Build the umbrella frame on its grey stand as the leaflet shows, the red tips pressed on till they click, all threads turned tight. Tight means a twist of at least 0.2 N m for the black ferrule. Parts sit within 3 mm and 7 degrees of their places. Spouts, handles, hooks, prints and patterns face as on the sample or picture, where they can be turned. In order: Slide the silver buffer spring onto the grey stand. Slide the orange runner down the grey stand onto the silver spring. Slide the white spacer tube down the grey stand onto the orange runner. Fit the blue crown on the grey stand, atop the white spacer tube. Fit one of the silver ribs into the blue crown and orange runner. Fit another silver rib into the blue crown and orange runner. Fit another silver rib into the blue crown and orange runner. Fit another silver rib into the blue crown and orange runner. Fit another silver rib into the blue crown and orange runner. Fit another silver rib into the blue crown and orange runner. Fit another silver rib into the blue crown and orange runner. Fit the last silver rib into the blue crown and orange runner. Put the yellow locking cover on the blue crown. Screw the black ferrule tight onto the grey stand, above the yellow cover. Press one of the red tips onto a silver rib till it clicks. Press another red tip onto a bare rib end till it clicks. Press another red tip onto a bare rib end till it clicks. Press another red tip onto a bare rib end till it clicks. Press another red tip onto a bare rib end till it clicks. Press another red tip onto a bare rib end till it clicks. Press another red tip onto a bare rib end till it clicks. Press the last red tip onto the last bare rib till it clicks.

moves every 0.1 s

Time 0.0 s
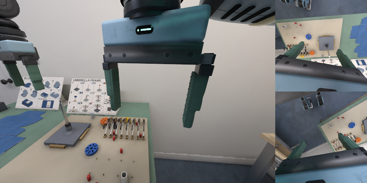C520 R503522283500600501407499537110e566499251 L411522321500600501407500537110e382489253 E521520

hold
R500498500 L500498500e497501502
R500492499e498501506 L500492499e493501505
R499484499e496499509 L500485499e491496506
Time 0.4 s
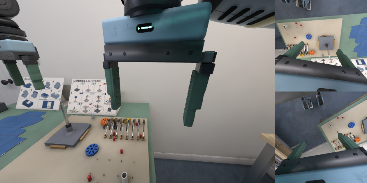C520 R503522284500600501407499536110e566501253 L411521321500600501407500537110e380492255 E521520

R499478500501500500500e495490505 L500478499e493490506
R500473499e495481499 L499473500501500500500e496486506
R500475499e496479496 L500474500e497485504
R500478499e497479496 L500478499e498484503
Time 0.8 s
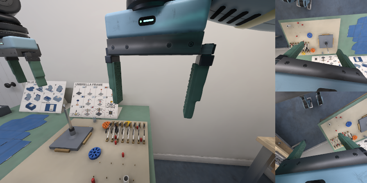C520 R504519286500600502407499537110e565503255 L412519323500600502407499537110e379495259 E521520

R500480500e498480497 L500481500e498483502
R500481500e498480497 L500481500e498482501
R500481500e498480497 L500480500e499482501
R500480500e498480497 L500480500e499482502
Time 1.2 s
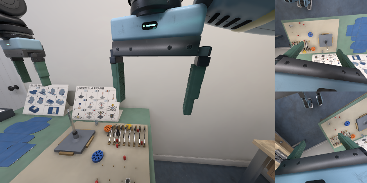C520 R505520288500600502407499537110e565503256 L413519326500600502407500537110e380496262 E521520

R500481500e498480497 L500482500e498482502
R500483501e499481497 L500483501e498481502
R500487502e501483498 L501487502499500500500e497482502
R501495502499500500500e502491500 L501495502e497490504
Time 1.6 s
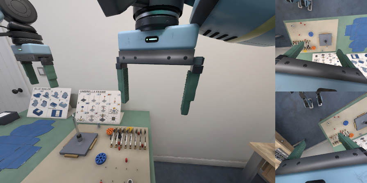C520 R507523292500600502407499537110e566506259 L415523330500600501407500536110e381499268 E521520

R501501502 L501501502
hold
hold
hold
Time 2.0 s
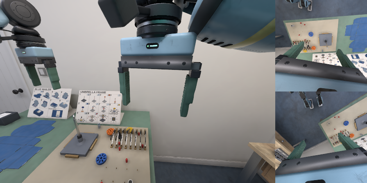C520 R507525293500600501407500537110e566506260 L415524331500600501407500536110e380499268 E521520

hold
R500499500 B500501501
B501504504
L499500500 B502507508
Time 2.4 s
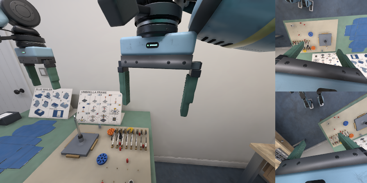C520 R507524293500600501407499537110e566506259 L415524331500600501407500536110e380499269 E521520

B503511511
B504514515
B505518519
B506521522
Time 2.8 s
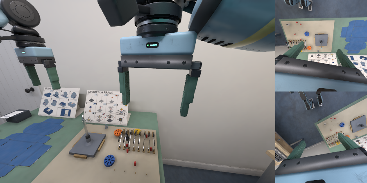C520 R507524293500600501407499537110e567506258 L415524331500600501407500536110e381499269 E521520

B507524525
B508526528
B508529531
B508531534
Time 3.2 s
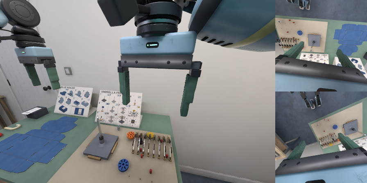C520 R507524293500600501407500537110e568506258 L415524331500600501407500536110e382499269 E521520

B509533536
B509535538
B510537539
B510537540
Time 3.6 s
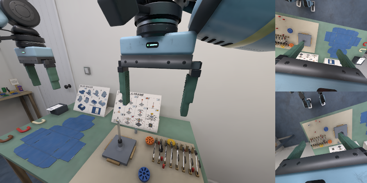C520 R507524293500600501407500537110e566506260 L415524331500600501407500536110e380499268 E521520

B510538540
B510539541
B510539541
B510538541
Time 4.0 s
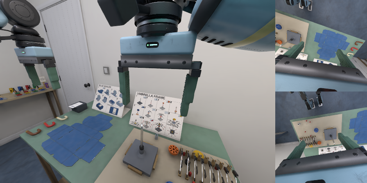C520 R507524293500600501407500537110e569506257 L415524331500600501407500536110e383499269 E521520

B510537540
B510536539
B509535538
B509534537
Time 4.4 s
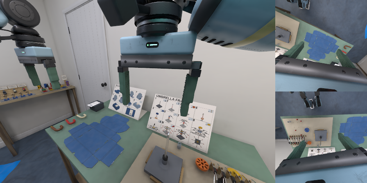C520 R507524293500600501407500537110e566506260 L415524331500600501407500536110e380499268 E521520

B509532534
B508530532
B507528529
B507525526
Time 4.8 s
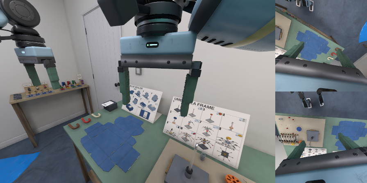C520 R507524293500600501407500537110e568506258 L415524331501600501407500537110e382499268 E521520

B506522523
B505518520
B505515517
B504512513
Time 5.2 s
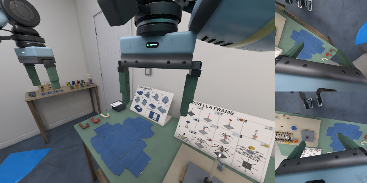C520 R507524293500600501407500537110e567506259 L415524331501600501407500537110e381499268 E521520

B503509509
B501505505
hold
hold
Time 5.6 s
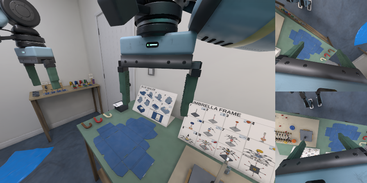C520 R507524293500600501407500537110e566506260 L415524331500600501407500537110e380499268 E521520

hold
hold
hold
hold
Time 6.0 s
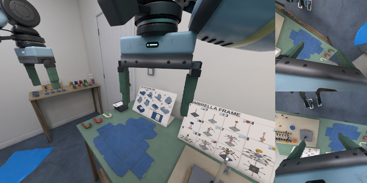C520 R507524293500600501407500537110e566506260 L415524331500600501407500536110e380499268 E521520

hold
hold
E488506
E461518
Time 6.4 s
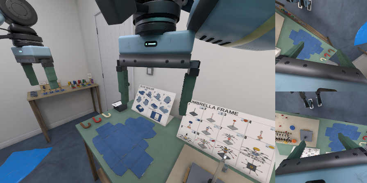C521 R505524293500600501406500534110e565505261 L412524329500600501406500534110e379499265 E520521

E429533
E403545
E395549
E407544
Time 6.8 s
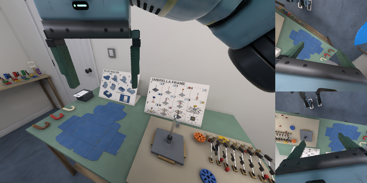C530 R483520292500600501400500501110e550502282 L383520295500600501400500501110e373495224 E500530

E438530
hold
hold
hold
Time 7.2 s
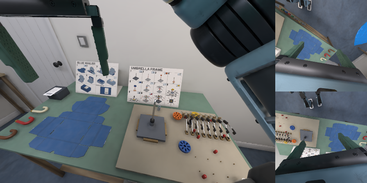C536 R469518288499600501402500479110e537499293 L371517269500600501402500479110e376492198 E488536

hold
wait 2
R513500508502508501500e519492501
R529500517504518502500e541483500
R544499525505526503500e555484501
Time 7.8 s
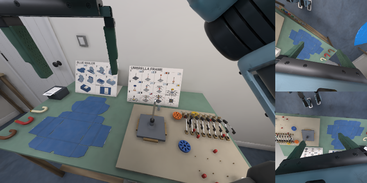C536 R475518292498600504400499492110e546495293 L371518269500600501402500479110e377492198 E488536

R552500529505531505500e560490502
R554502532506533506500
R553505534506535506500
R550512535506537508500
